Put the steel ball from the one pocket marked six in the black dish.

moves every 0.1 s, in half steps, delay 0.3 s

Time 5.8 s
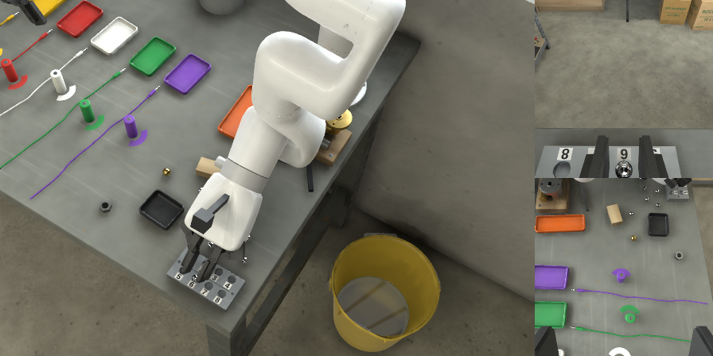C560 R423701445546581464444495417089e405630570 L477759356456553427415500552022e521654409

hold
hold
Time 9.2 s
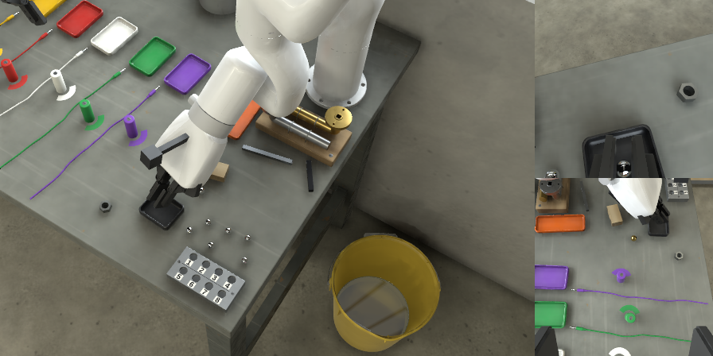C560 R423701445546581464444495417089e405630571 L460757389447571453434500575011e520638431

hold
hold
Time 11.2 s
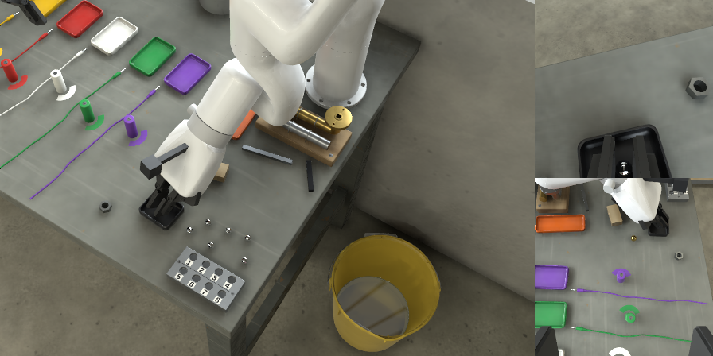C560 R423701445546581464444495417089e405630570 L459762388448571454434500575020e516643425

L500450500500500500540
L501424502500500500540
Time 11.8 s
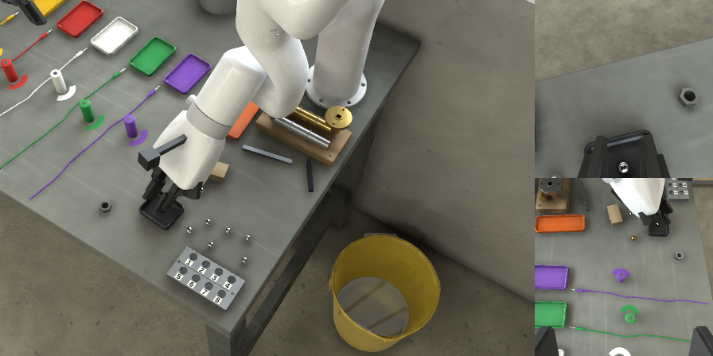C560 R423701445546581464444495417089e405630570 L459754388447571454434500575027e522636435

L500488500500500500537
hold
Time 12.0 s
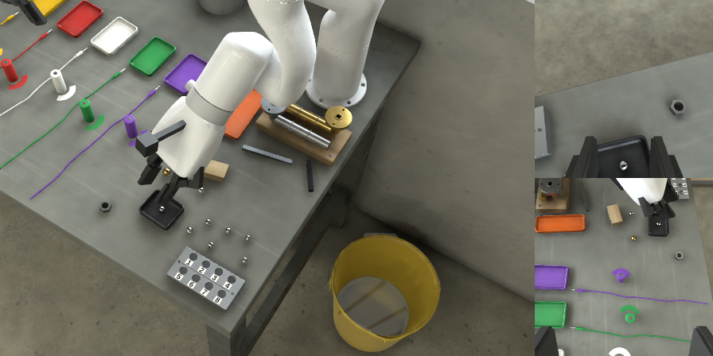C560 R423701445547581464444495417089e405630570 L460745389447571453434500575043e529631448

hold
hold
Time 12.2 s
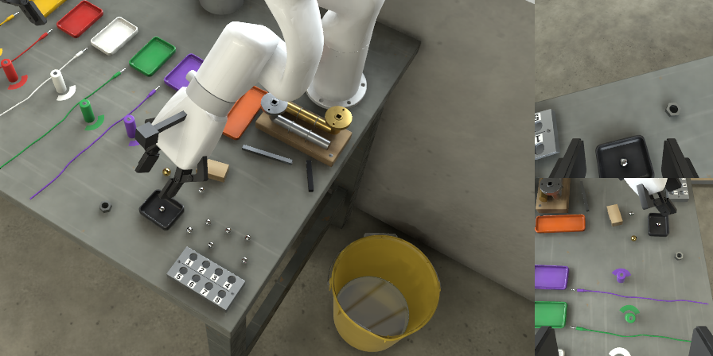C560 R423701445547581464444495417089e405630570 L460741389448571454433500575065e533629455

L500500500
hold
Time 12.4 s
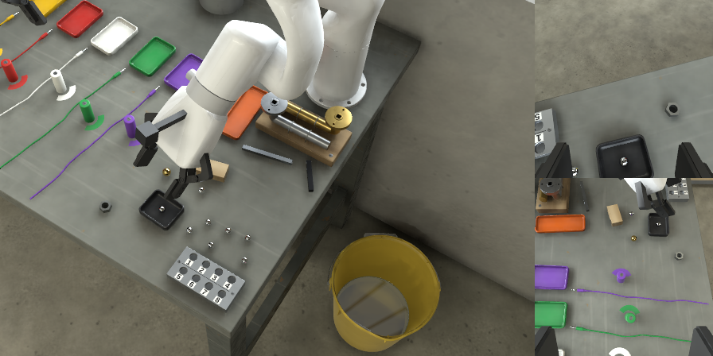C560 R423701445546581464444495417089e405630570 L460741389447571453434500575083e533629454

hold
hold
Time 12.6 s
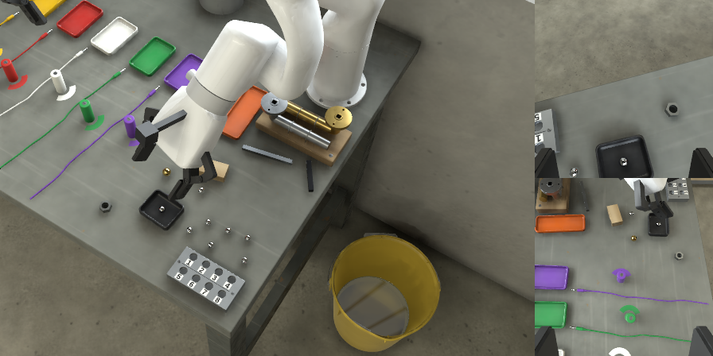C560 R423701445546581464444495417089e405630570 L460741389447571453434500575089e533629454

hold
hold
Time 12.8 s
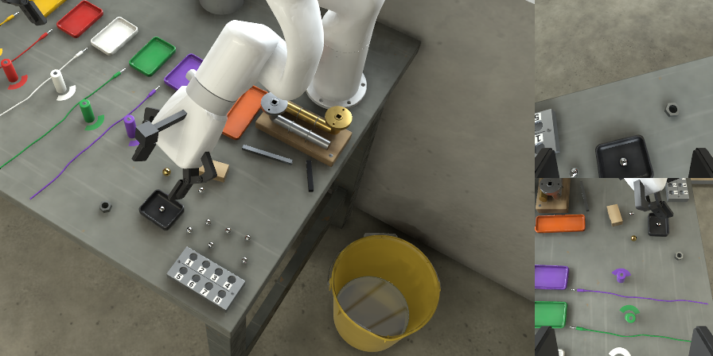C560 R423701445546581464444495417089e405630570 L460741389447571453434500575089e533629454

hold
hold
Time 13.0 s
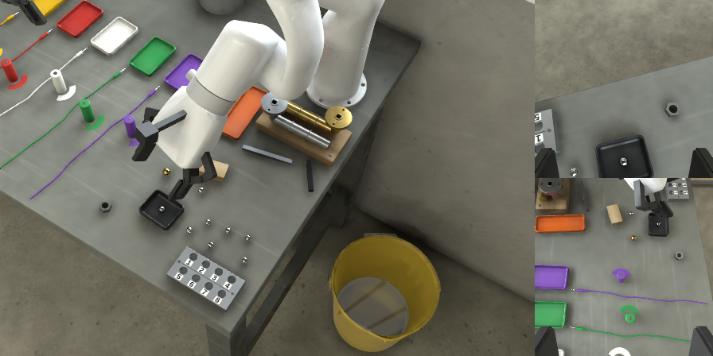C560 R423701445546581464444495417089e405630570 L460741389447571453434500575089e533629454

hold
hold
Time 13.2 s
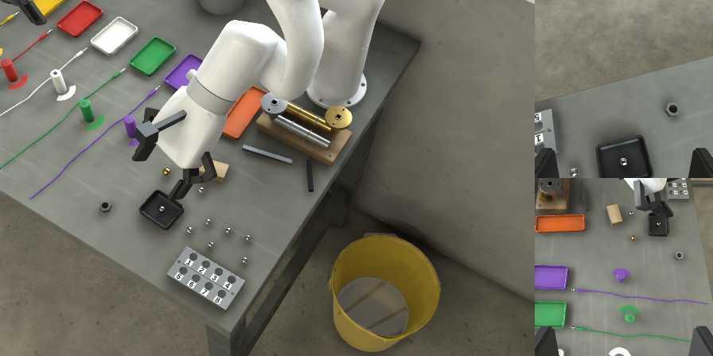C560 R423701445546581464444495417089e405630570 L460741389447571453434500575089e533629454

hold
hold
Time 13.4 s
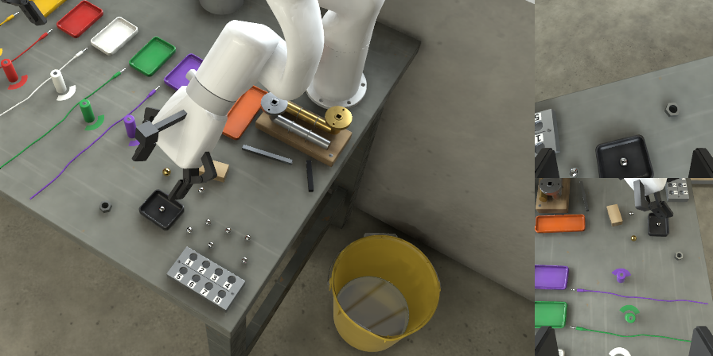C560 R423701445546581464444495417089e405630570 L460741389447571453434500575089e533629454

hold
hold
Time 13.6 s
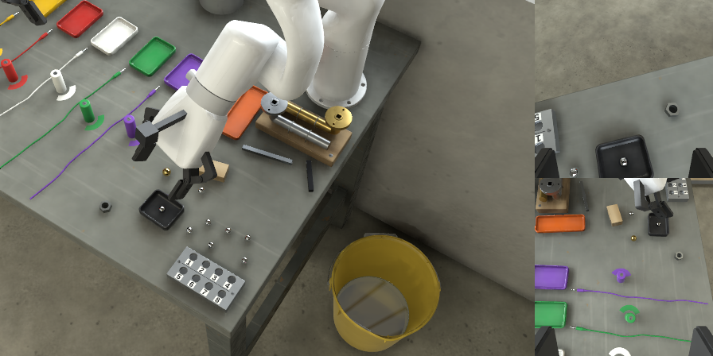C560 R423701445546581464444495417089e405630570 L460741389447571453434500575089e533629454

hold
hold
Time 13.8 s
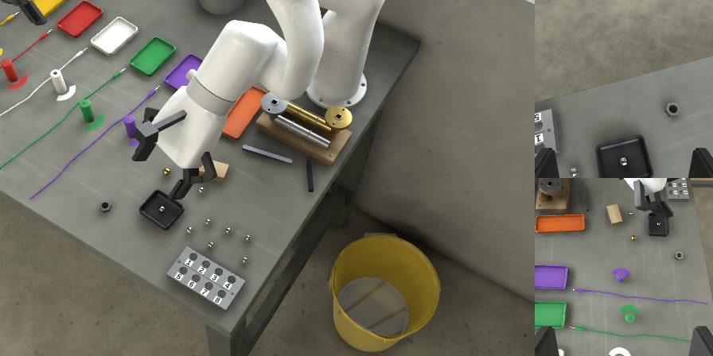C560 R423701445546581464444495417089e405630570 L460741389447571453434500575089e533629454

hold
hold
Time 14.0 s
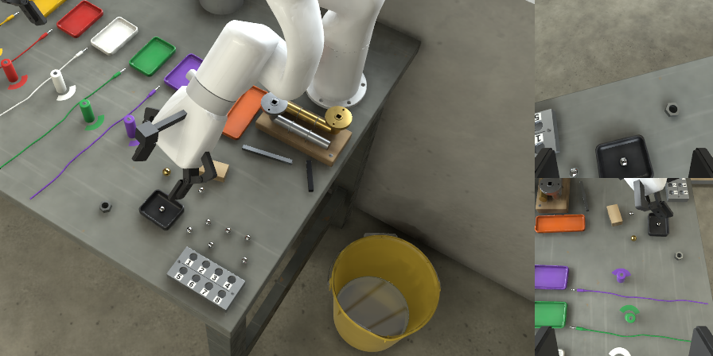C560 R423701445546581464444495417089e405630570 L460741389447571453434500575089e533629454

done
